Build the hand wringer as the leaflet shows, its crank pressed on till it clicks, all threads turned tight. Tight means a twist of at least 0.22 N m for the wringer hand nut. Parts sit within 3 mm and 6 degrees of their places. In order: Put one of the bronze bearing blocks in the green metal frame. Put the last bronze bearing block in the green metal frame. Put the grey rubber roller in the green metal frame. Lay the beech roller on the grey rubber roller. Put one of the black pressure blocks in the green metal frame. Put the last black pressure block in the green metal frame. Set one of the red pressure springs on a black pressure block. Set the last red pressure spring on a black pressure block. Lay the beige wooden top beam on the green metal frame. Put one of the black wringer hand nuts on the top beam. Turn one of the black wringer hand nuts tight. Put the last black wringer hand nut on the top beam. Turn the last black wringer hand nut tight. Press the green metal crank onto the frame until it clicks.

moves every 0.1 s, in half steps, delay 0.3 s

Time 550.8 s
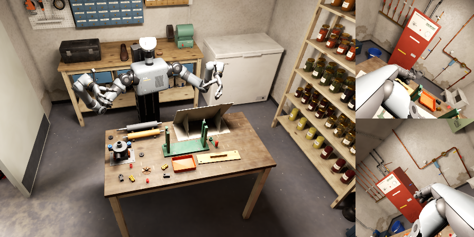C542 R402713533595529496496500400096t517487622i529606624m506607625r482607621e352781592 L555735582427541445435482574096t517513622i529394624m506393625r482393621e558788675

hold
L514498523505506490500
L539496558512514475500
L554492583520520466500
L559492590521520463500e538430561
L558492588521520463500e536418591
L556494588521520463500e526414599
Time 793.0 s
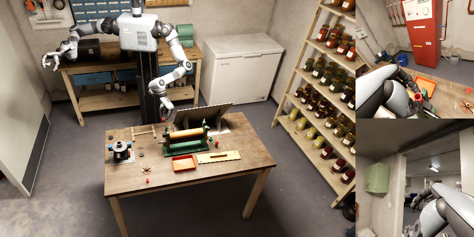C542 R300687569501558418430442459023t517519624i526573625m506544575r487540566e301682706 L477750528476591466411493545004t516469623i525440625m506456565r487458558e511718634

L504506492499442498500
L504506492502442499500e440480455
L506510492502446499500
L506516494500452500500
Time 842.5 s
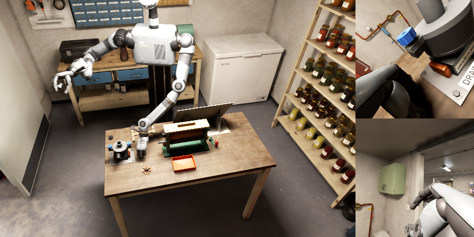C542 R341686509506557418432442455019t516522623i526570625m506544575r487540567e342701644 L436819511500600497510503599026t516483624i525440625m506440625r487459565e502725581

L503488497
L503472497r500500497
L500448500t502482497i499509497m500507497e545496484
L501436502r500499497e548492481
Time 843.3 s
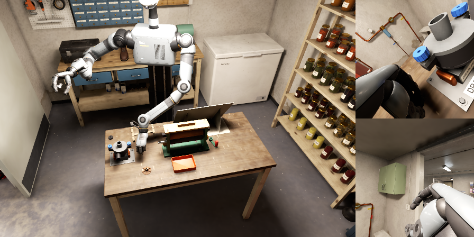C542 R341686509506557418432442455019t516522623i526570625m506544575r487540567e342700644 L436809511500600496510504599025t516482624i525440625m506440625r487459558e510724578

hold
Lt502483497
L501476497
L497432491499498503500
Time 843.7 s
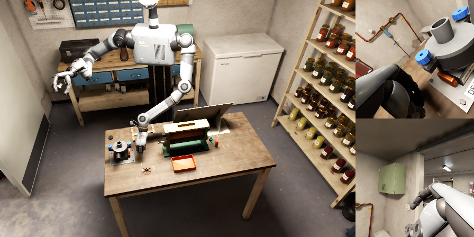C542 R341687509506557418432442455019t516522623i526570625m506544575r487540567e342700644 L436808511500600496510504599025t517481624i525439625m506440625r486458556e511724578

L495400485499496503500
L495390485t501481497e530482477
L495390487500496500500t502480496i499511497m500508497e524478472
L494390489t502478495i499511496m500509496e519478474
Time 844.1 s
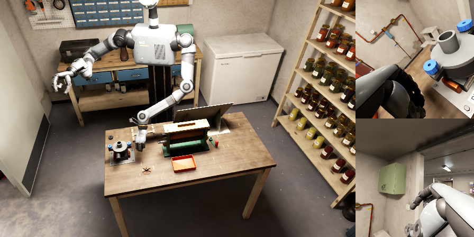C542 R341687509506557418432442455019t516522623i526570625m506544575r487540567e342700644 L436799510499600495509505599025t517481624i525440625m506440625r486458556e514723577

L495390491501498502500t502477495i499512496e514480478
L498390494e512480479
L502396506502502499500e514482480
L509406525501506496500e520484485
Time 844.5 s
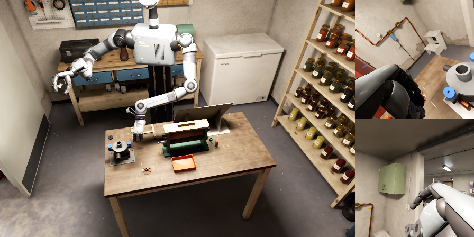C542 R341687509506557418432442455019t516522623i526570625m506544575r487540567e342701644 L435775507498600495507505600025t516481624i525440625m506440625r486458556e520719572

L510432528501506496500
L505470515
L501494504
Lt502483497i499509497m500507497
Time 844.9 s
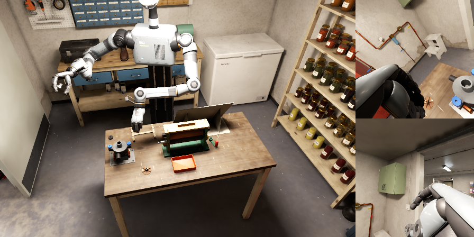C542 R341687509506557418432442455019t516522623i526570625m506544575r487540567e342701644 L436754510499600495509505599024t516481624i525440625m506440625r486458556e524715568

hold
hold
B500500501
B500500509
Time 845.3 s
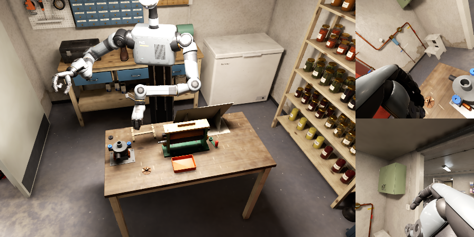C542 R341687509506557418432442455019t516522623i526570625m506544575r487540567e342700644 L436752511500600496510504599025t516481624i525440625m506440625r486458556e525715568

B500500525
R503500497 L504500499 B500500545
B500500559
R509498495 L508502497 B500500566
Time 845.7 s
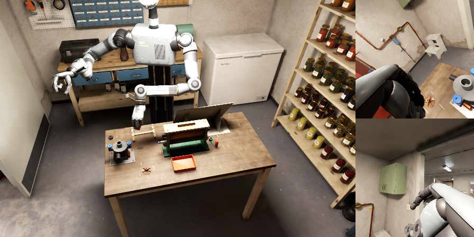C542 R342687507507557418433442454019t516522623i526570625m506544575r487540567e342700643 L438752511500600496508504600025t516481624i525440625m506440625r486458556e525715568

B500500566
L503500501 B500500561
B500500551
R495500504 B500500536
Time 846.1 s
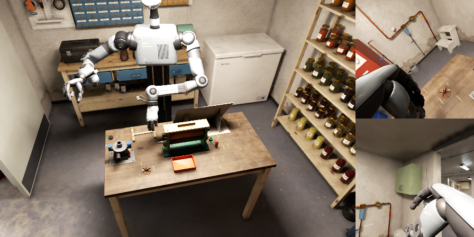C542 R369687488521557421442442443019t516522623i526570625m506544575r487540567e343701624 L462752509501600496491504600025t516481624i525440625m506440625r486458556e537715579

R494500502 L494498502 B500500517
hold
R494500502
hold
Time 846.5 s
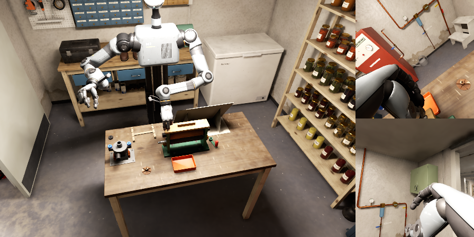C542 R392686477531557424450442436019t516522623i526570625m506544575r487540567e348701606 L481752510501600496477504597025t516481624i525440625m506440625r486458556e546715592

L498500501
hold
hold
hold
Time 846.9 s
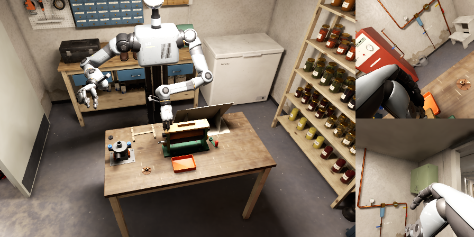C542 R390687477531557424450442436019t516522623i526570625m506544575r487540567e348700605 L480752510501600496478504597025t516481624i525440625m506440625r486458556e546715592

hold
hold
hold
L509498501500496500500
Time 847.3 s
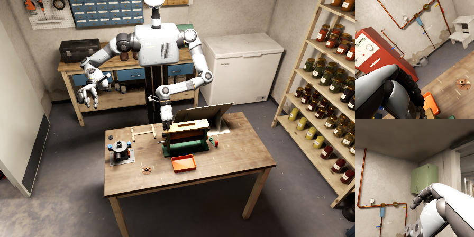C542 R390686477531557424450442436019t516522623i526570625m506544575r487540567e348700606 L480752510501600496478504597025t516481624i525440625m506440625r486458556e546715592

L527494503500490500500e519490500
L551490507500482500500e538478499
L574484512500472500500e553468500
L591478519500464500500t503482497i499510497e565456503
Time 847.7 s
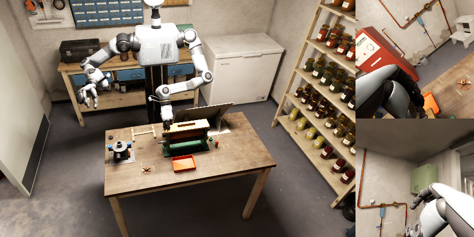C542 R390687477531557424450442436019t516522623i526570625m506544575r487540567e348700605 L481752510501600496476504597025t516481624i525440625m506440625r486458556e546715592

L607470526500456500500t503480496i499511496m500508496e572446507
L617462538500450500500t503478495i499512496m500509496e577436513
L622454546502448499500t503477495i499513495e579426521
R499500503 L621450555502446499500m500509496e575422527
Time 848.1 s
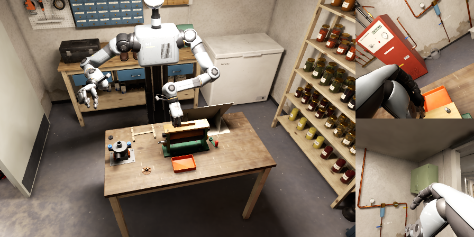C542 R390686477531557424450442436019t516522623i526570625m506544575r487540567e348701605 L498748514502600496455504589025t516481624i525439625m506440625r486458556e557708593

L615446562502446499500e569420533
L605446565502448499500e560420538
R500498500 L590450564502454499500e548428540
L574456559501460497500e540438541
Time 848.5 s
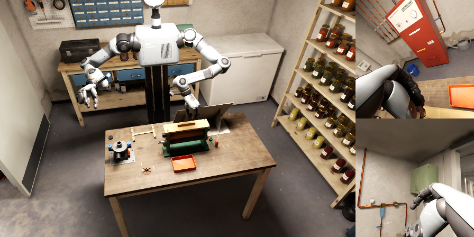C542 R390687477531557424450442436019t516522623i526570625m506544575r487540567e348701606 L523739524502600497424504565024t517481624i525440625m506440624r486458556e574693598

L558462550501468497500e526450533
L540472537502478499500e517462526
L525484523502486499500e510476516
L512492511t502480496i499511496m500508497
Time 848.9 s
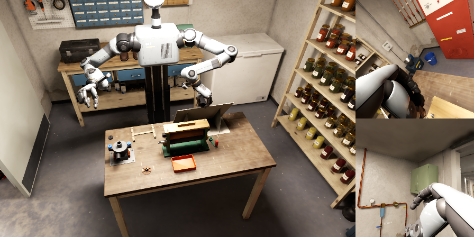C542 R390686477531557424450442436019t516522623i526570625m506544575r487540567e348701606 L542728538503600497408504538024t517481624i525440625m506440624r486458556e585678607

L503496503502498499500t501483497i499510497m500506498
hold
L500500500
Lm500507497
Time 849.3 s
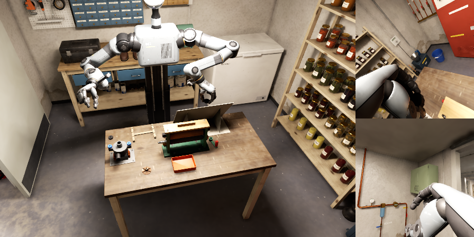C542 R390686477531557424450442436019t516522623i526570625m506544575r487540567e348700606 L546725542504600498405504530025t517481624i525440625m506440625r486458556e588672611

L500516500
L500542500
L500560500
R502500499 L500564500
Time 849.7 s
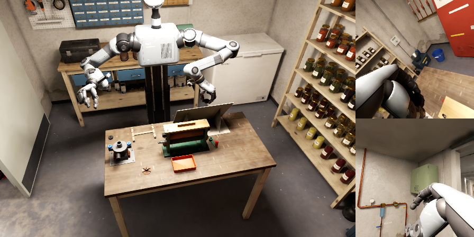C542 R390686477531557424450442436019t516522623i526570625m506544575r487540567e348700606 L546726542504600499405504529025t516481624i525439625m506440625r486458556e588672611

L501566502
L501564502e493524498
L501562502e492522496
L500562500e493524498
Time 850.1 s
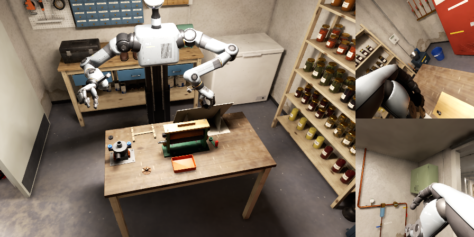C542 R390686477531557424450442436019t516522623i526570625m506544575r487540567e348700606 L546738542504600499405504529025t516481624i525439625m506440625r486458556e587677611

L498546501e493520498
L501522502
Lt502481496i499511496m500508496
Lt502483497i499510497m500507497
